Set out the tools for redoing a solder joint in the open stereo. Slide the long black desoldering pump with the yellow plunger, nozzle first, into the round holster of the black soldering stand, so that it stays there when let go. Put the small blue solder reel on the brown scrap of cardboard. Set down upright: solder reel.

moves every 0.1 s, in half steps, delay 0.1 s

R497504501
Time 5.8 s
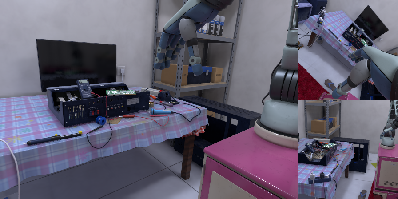C515 R513507335500600500441500581081t513490603i518589604m503590605r489590602l476588586e598412377

R500504500
R496504499i501500500r500491501l500498501
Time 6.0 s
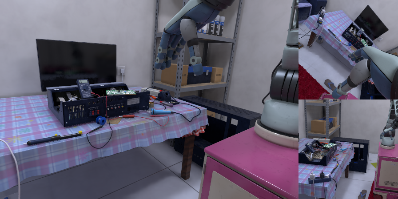C515 R514507336500600500441500581081t513490603i518589604m503590605r489590602l476588586e599412377

R494504498m501500500r500464495l502480506
R494504498i502500500m502500500r502447473l505455497
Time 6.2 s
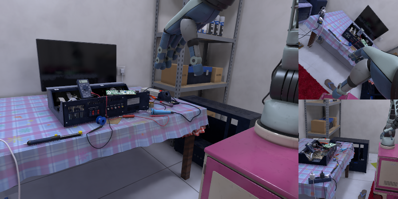C515 R514507336500600500441500581081t513490603i518589604m503590605r489583603l477586587e599412377

Rr502458456l506449473
Rr502481463l503469461
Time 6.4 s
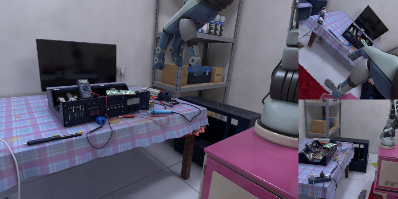C515 R513507335500600500441500581081t513490603i519589604m505590605r490542586l480552589e598412377

Rl502491469
Rl500500489
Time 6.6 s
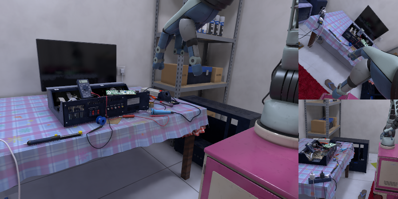C515 R513507335500600500441500581081t513490603i520589604m505590605r491533560l482532558e598412376

Rt500501500i500499500m500499500r500501496l501500496
R489508511t500509501i500488501m500491500r500501497
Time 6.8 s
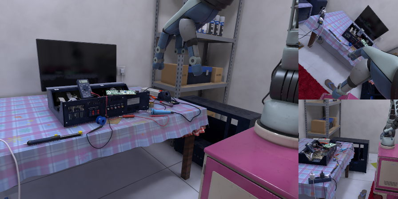C515 R513507335500600500441500581081t513489603i520589604m505590605r491533558l482532552e598412376

R474514522t500512501i500485501m500488500
R453524535t500514501i500487500m500488500
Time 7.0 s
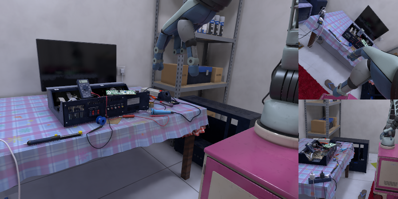C515 R512507337500600500441500581075t513495604i520581605m505584605r492534556l482532551e598412377

R437532544500502500500t500513500i500489500m500488500
R427536552t500513500i500489500m500488500
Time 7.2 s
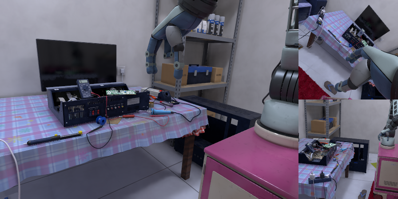C515 R507510341500600500441500581059t513503605i520573605m505576605r492534556l482532551e596413376

R420540558t500506500i500495500m500489500
R418540559500502500500t500505500i500496500m500495500
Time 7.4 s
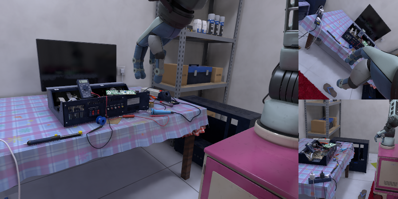C515 R499514347501600500442500582044t513511605i520566605m505569605r492534556l482532551e591414376

R420540558t500499500i500499500m500499500
R418542559t500510499i500494499m500496499r500500499l500501499
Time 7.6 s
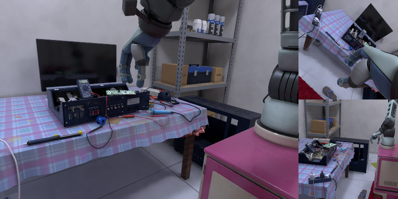C515 R490518353501600500443500582040t513513605i520565605m505565605r492534556l482532551e586417375

R418540559t500502500i500499500m500498500r501500500
R420540560500502500500t501511498i500495499m500494498r500500499
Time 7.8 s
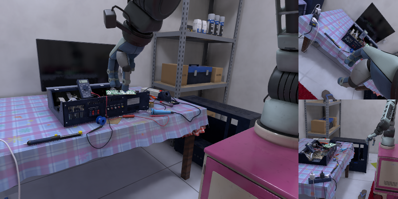C515 R482522359501600500443500582034t513516604i520562605m505563605r492534555l482533550e579419375

R420540560t500498500i500502500m500501500r500500501
R418542558
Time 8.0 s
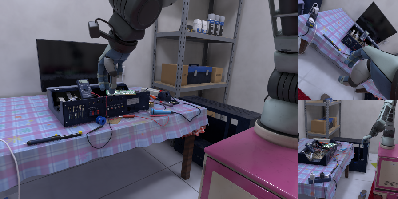C515 R473526366501600500444501583028t513520604i520560605m505561604r492534555l482533550e573423376

R418542559
R418542559501502503500
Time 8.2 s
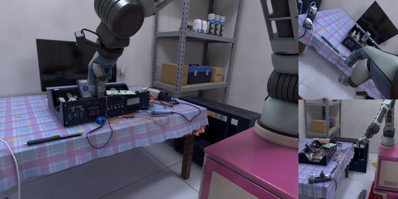C515 R465530372501600500444501583034t513517604i520563605m505563605r492534556l482533550e566427376

R418542559
R420542558500502500500
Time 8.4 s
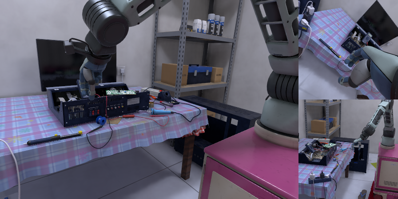C515 R456534379500600500444500583035t513516604i520563605m505564605r492534556l482533550e559431377

R420542558
R420548558
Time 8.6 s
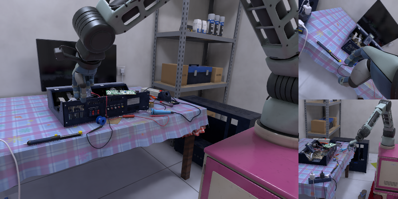C515 R447538385501600500445500584035t513516604i520563605m505564605r492534556l482533550e552436379

R424552555
R428556551499502502500
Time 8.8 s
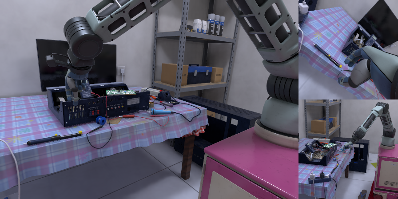C515 R439543392501600500445501584035t513516604i520563605m505564605r492534556l482533550e545442382

R430564550
R436572547502502501500
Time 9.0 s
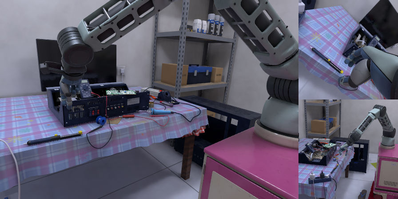C515 R431549397501600500446501584035t513516604i520563605m505564605r492534556l482533550e539449384

R440576542
R446576538
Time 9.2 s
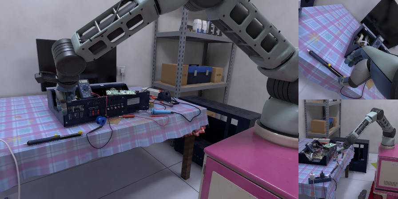C515 R425557403501600500446500584035t513516604i520563605m505564605r492534556l482533550e532457386

R458570530
R469556522
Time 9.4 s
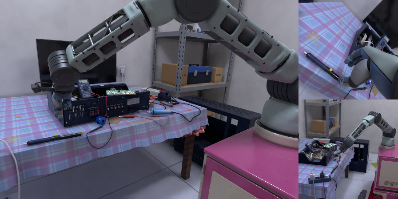C515 R419564407501600500446500584035t513516604i520563605m505564605r492534556l482533550e527466388

R477542514
R486524507
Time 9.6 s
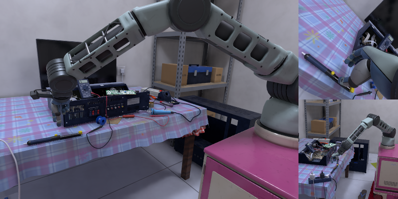C515 R417570409501600500446500584035t513516604i520563605m505564605r492534556l482533550e523472390

R494512504
hold
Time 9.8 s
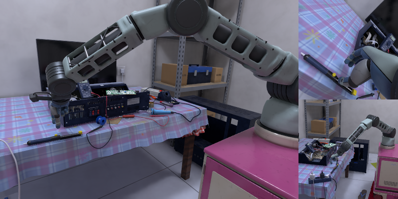C515 R416572409501600500446500584035t513516604i520563605m505564605r492534556l482533550e522474390

hold
hold
hold
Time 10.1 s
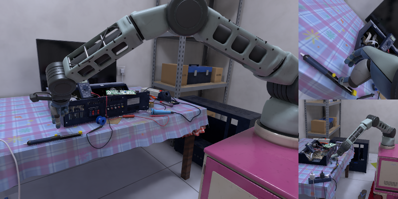C515 R416571410500600500446500584035t513516604i520563605m505564605r492534556l482533550e522474390

hold
R496508499
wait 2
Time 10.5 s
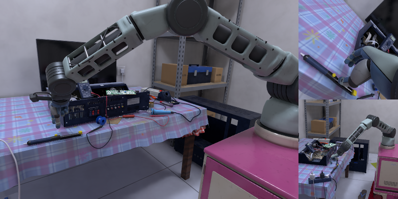C515 R415572410500600500446500584035t513516604i520563605m505564605r492534556l482533550e522475390

hold
R501520492498502499500t500502500r500500499
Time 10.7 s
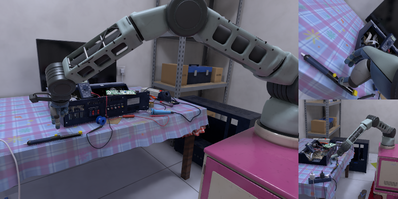C515 R415572409500600500446500584035t513516604i520563605m505564605r492534556l482533550e522475390

R502538486t500507499i500498500m500497500
R501548487t500501500i500500501m500500501
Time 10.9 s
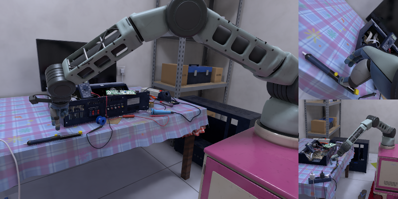C515 R416574408500600500447501585034t513516604i520563605m505564605r492534556l482533550e522476390

R501548492t500506499i500497500m500497499r500500499
R500542496t500499501i500498500m500498500r500500501
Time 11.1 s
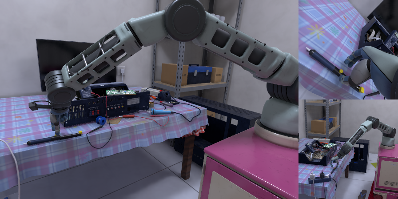C515 R416579407501600500447501585031t513519604i520563605m505563605r492534555l482533550e521478389

R499534497t500503500r499500500
R498520499t500497501r500500501
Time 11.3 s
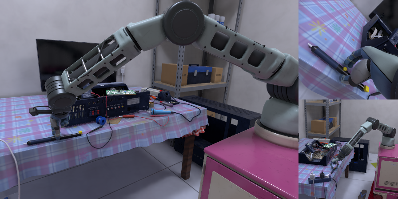C515 R416583407501600500447501585028t513520604i520561605m505561605r492534555l482533550e520481388

R498508499
hold
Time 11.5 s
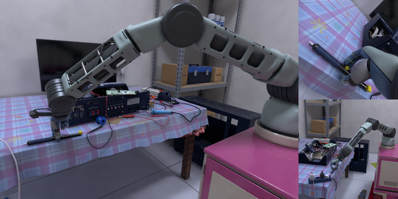C515 R416584407500600500447501585029t513519605i520561605m505560605r492533556l482533550e519482388

Rt500505500i500496500m500495500
hold
Rt500506500i500495500m500495500
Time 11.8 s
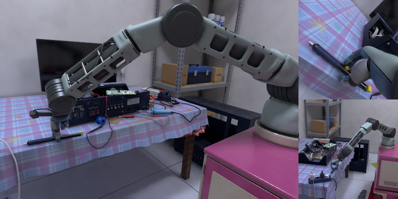C515 R416584407500600500447501585028t513519605i520560605m505559605r492534556l482533550e519482388

Rt500505500i500496500m500495500
Rt500505500i500496500m500495500
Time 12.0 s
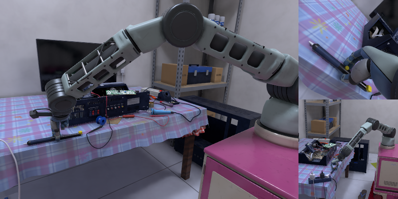C515 R416584407500600500447501585020t513524605i520557605m505556605r492534556l482533550e519482388

Rt500505500i500495500m500495500
Rt500500499i500495500m500500499
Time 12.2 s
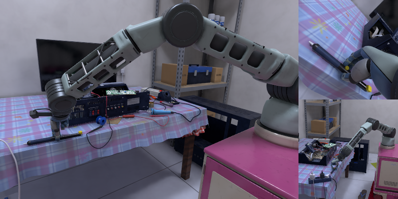C515 R416584407500600500447501585015t513526605i520554605m505553605r492534556l482533550e519482388

Rt500503499i500499500m500498499
Rt500510497i499498499m500496498r500500499
